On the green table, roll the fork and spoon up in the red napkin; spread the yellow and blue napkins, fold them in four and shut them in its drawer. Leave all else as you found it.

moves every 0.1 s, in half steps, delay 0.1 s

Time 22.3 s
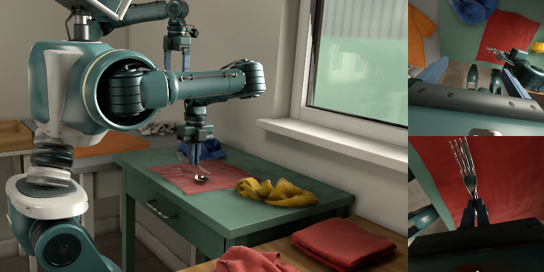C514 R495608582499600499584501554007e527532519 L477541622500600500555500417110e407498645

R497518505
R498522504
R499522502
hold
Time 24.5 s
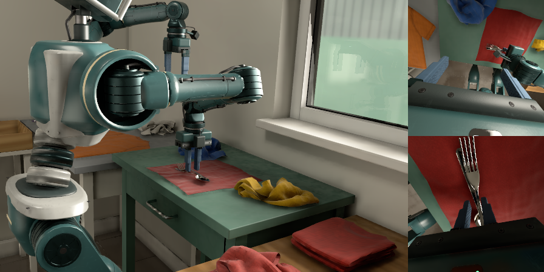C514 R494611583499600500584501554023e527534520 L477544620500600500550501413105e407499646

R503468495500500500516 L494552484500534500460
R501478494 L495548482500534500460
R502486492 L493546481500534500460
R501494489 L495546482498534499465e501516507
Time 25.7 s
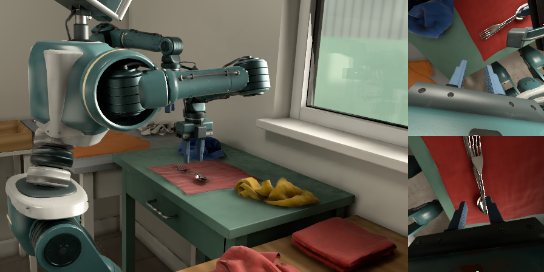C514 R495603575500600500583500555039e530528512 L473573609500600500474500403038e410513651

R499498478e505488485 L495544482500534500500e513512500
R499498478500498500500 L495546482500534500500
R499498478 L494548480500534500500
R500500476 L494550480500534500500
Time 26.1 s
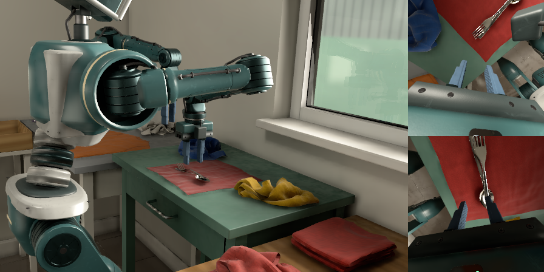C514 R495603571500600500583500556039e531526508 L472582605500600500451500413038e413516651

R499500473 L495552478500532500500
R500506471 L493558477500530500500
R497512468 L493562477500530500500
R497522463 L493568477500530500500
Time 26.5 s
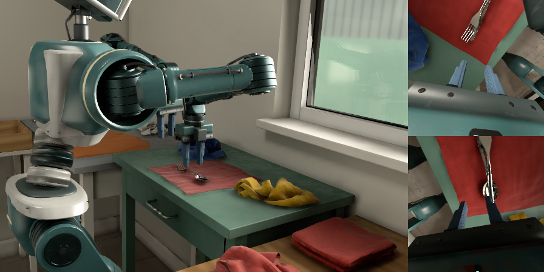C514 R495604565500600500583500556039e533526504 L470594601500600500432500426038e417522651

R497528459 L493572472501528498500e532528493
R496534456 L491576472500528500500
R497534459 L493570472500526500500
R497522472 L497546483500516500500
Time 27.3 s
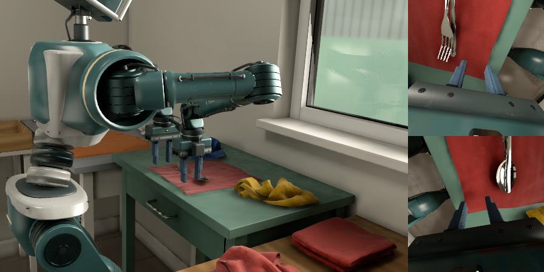C514 R494611555500600500583500556039e534530497 L469612594500600500417500444038e425530650

R500514500 L498512499
R498526499 L496526498
R499530497 L498530499
R498522499 L500522500
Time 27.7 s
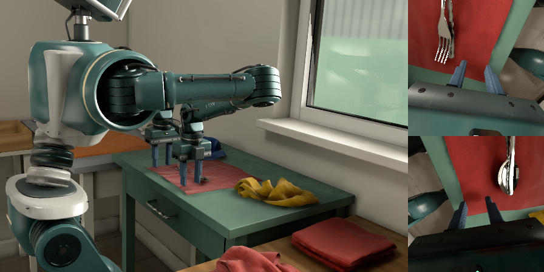C514 R494615555500600500583500556039e534533498 L468616594500600500417500444038e426532649

R498516499 L500516500
R498514499 L499514502
R500510500 L499510502
R500508500 L500506500
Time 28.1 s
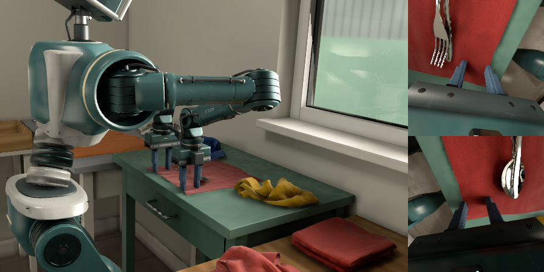C514 R494618555500600500583500556039e534534498 L468618594500600500417500444038e426534649

L500504500
hold
hold
R502504501500500500493 L502502501500500500493
R505504503500500500490 L503504503500500500490
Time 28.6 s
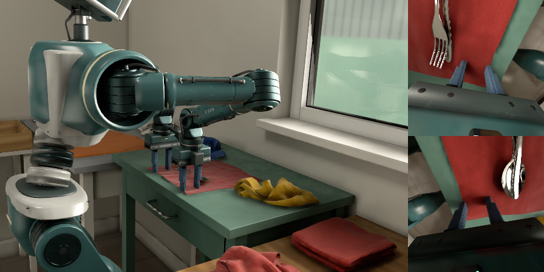C514 R494618554500600500583500556037e534534498 L468619594500600500417500444036e426534649

L505504504
R505504503500500500493 L505504504500500500493
R507504503 L505504504
R507504503500500500496 L505504504500500500496
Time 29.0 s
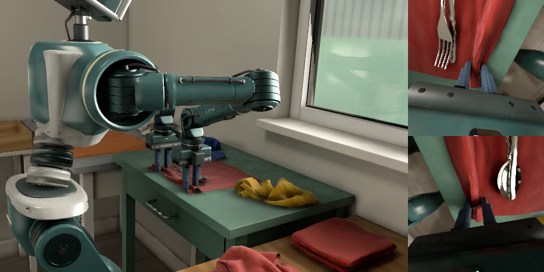C514 R494618555500600500583500556022e534534498 L469619594500600499417500444021e426534649

R507504503 L505504504
R507504503500500500495 L505504504502498501495
R507504503 L506504505
R507504503500500500496 L506504505500500500496
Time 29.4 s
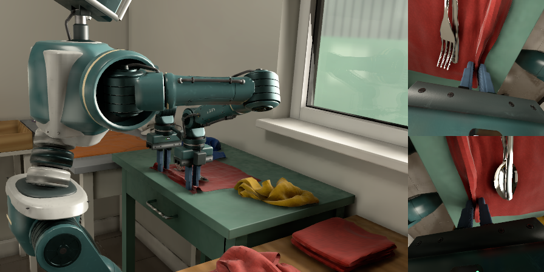C514 R495618556499600500583500556013e534534498 L470619595500600500417500444013e427534649

R507504503 L506504505
R505504503500500500497 L505504504500500500497
R505504503 L505504504
R505504503 L503504503
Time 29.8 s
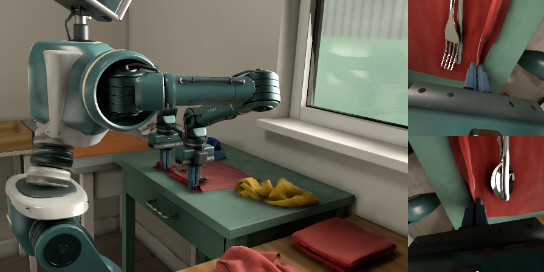C514 R496618556499600500583500556002e534534498 L471619596500600500417500444002e427534649

R507504503 L505504504
R507504503 L505504504
hold
hold
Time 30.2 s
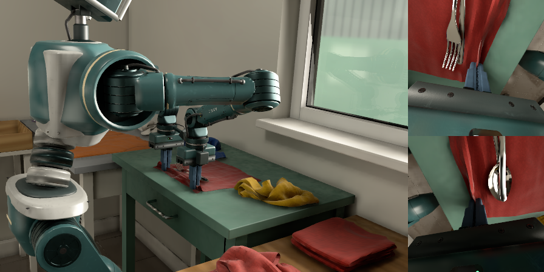C514 R497618557499600500583501556002e534534498 L472619596500600500417500444002e427534649

L501504503
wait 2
R504492500492502507500 L503492503496500509500
R505482503485502517500 L503480503489500519500e506488496
R508476506485500524500 L505474503483500523500e506490496
R509478504485500524500 L505476504482500525500e509496495
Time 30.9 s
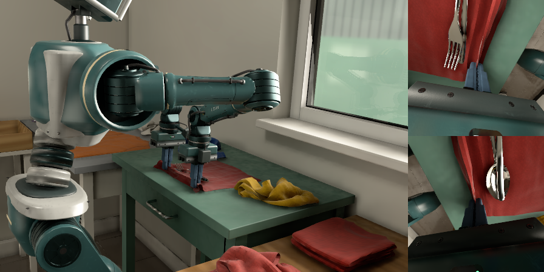C514 R498616557494600495583508556002e534534498 L472617597493600496417492444002e427533649

R511482505482500525500 L506482505482500525500
R510486507481500527500 L510486507481500527500
R514490509480500528500 L511488510480500528500
R516490509480500528500 L515488511482500529500
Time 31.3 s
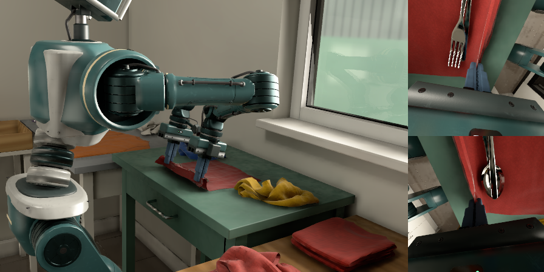C514 R500612559473594481578533553002e534537501 L474612598473594481422467447002e431535647

R516492509481500527500 L515492511483500527500
R516494509481500527500 L517494510481500527500
R517496510483500527500 L516494512481500527500
R517498510483500527500 L516496512481500527500
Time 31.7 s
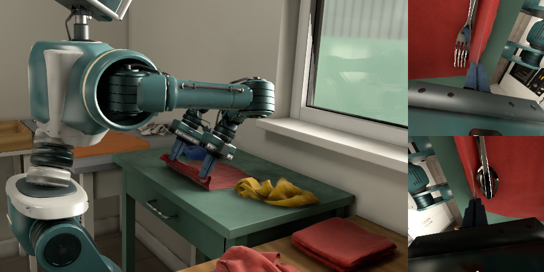C514 R503610561455584469569555547002e532542507 L478611600455584469431445453002e437540643

R516500509480500528500 L515500511482500529500
R517502510480500528500 L515502511482500529500e544530461
R519504511481500527500 L518504513483500527500e545532455
R517506510482500525500 L516504512484500526500e547536451
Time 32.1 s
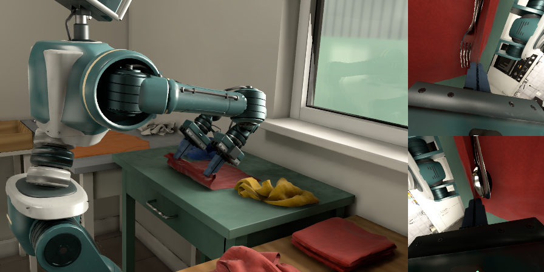C514 R506610563440570460558572539002e528548515 L480610602441570460442428461002e444545638

R510504507489500515500 L510504507488500516500
R504502502496500505500
hold
hold
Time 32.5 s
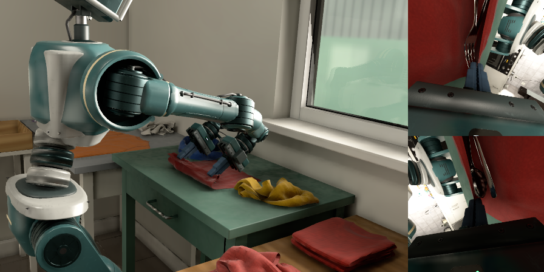C514 R508611565433558455548581533002e523553522 L483611603433558454452419467002e450550631

hold
hold
hold
hold
R506502505 L506502505
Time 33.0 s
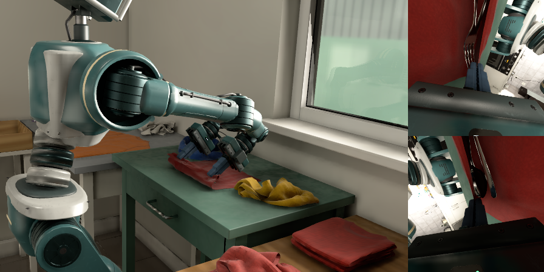C514 R509611565433559455549581533002e523553522 L483611603433559454451419467002e450550631

R514504509 L513504510
R517504510 L515506511
R516504509 L515504511
R510502507
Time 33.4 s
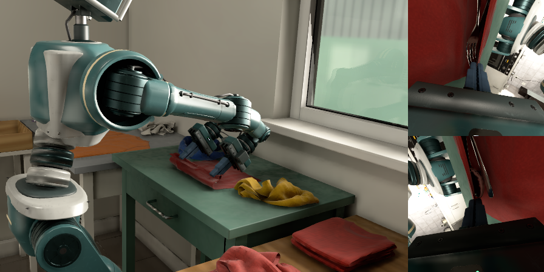C514 R511611566433559455549581533002e520554526 L485612605433559454451419467002e453552628

L503502503
hold
hold
hold
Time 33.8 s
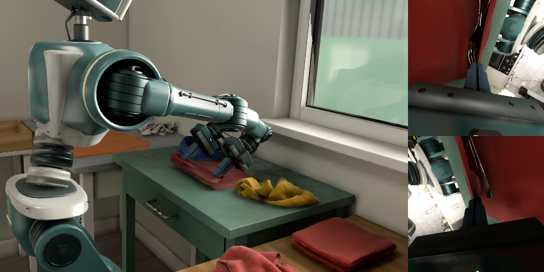C514 R512611567433559455549581533002e520554527 L486612606433559454452419467002e453552627

R503500499500500500520 L500498500500500500520
R503498499 L502498501
hold
L502500501
R505500504e491492516 L504498502
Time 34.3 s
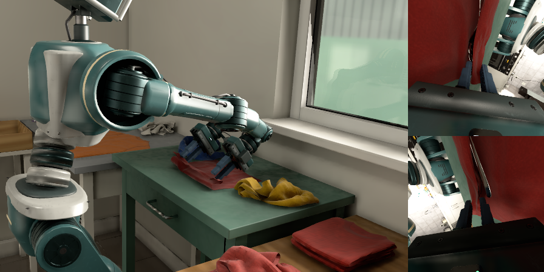C514 R512611567433559455549581533022e520554527 L486612606433559454452419467022e453552627

R508498506e486488525 L508498506
R509496509e482486529 L512498508
R512496508e479488532 L512498508e517494482
R510496507500498500500e474488537 L512496508e517486482
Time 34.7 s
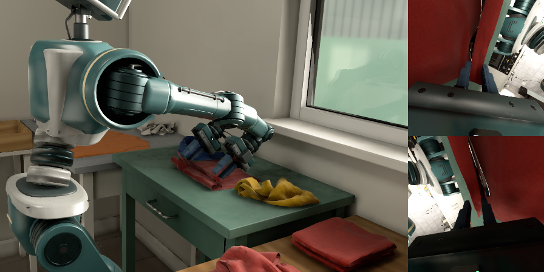C514 R514611568433558455549581533022e516552533 L488611607433558454452419467022e456552623

R510496507e471488535 L513494510e519484473
R508494506501500498500e480490524 L512494508e522486472
L511494505e521490470
L507496503501500498500e514492484
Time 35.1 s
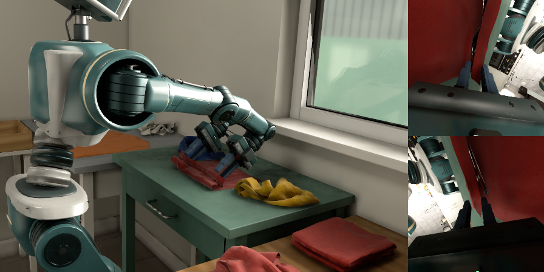C514 R516610570433559455549581533022e512550538 L490611609433558454452419467022e460549618

hold
R500502500
hold
hold
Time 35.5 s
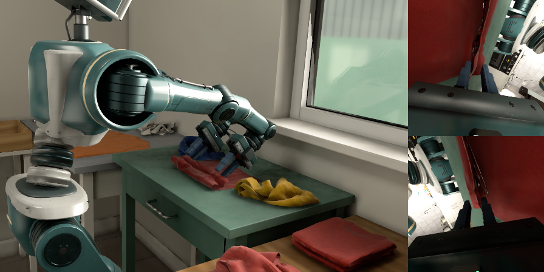C514 R516610570433559455549581533022e512550538 L491610609433559454451419467022e461548617

hold
hold
R511484505507500490512 L509484504507500490512
R519468511514500480500e539414474 L516470508514500480500e485436542
R525460514518500475500e538410465 L523460508518500475500e477430545
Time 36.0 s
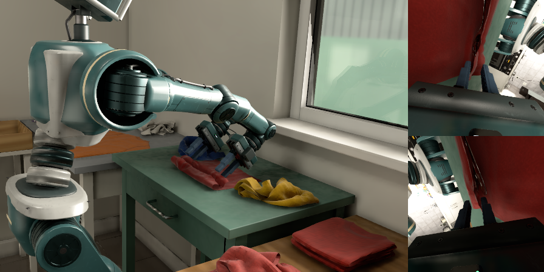C514 R517608570436563456552578535028e516541535 L492608610436563456448423464032e459541621

R522468515518500475500e529430465 L523468506518500475500e478446538
R528476515518500475500e523444469 L526476510518500475500e478456528
R529484518518500475500e518458471 L527486513516500474500e480470524
R531494519519500473500e517468473 L531494514517502473500e483476518
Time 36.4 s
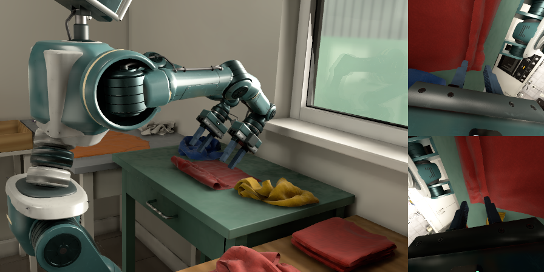C514 R522602573449579465565562544034e521529529 L497602612449579466435438456034e454532628

R533502520520500472500e515474472 L534500516520500472500e484480519
R538504522521500470500e514480474 L539504516520500472500e487482514
R540504523521500470500e514484475 L543504517521500470500e488482512
R540502523521500470500e514486474 L543504517521500470500
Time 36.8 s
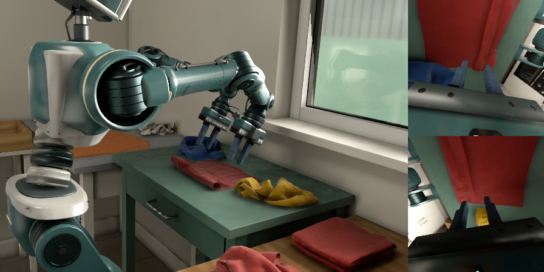C514 R529602578467592478576540552034e524525523 L505602615466592478424460449034e451528631

R538502522521500470500e514488475 L542502519521500470500
R537502519521500470500e512484475 L537502519521500470500
R532504517518500471500e509486480 L534504518520500472500
R525512514515500478500e510502483 L527512513515500478500
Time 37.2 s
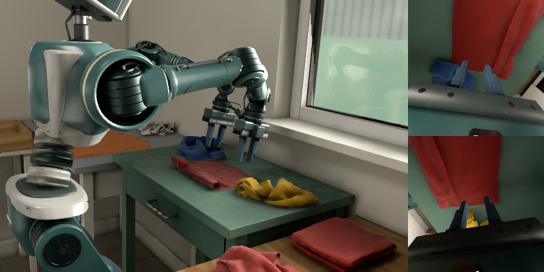C514 R537603582488599492582515556034e526522518 L513603618487599492418485445034e449523632

R519526511510500487500 L522526510510500487500
R515542507507500490500 L517542510507500490500
R511548505507500490500 L514550509506500492500
R505534503 L506534505505500494500
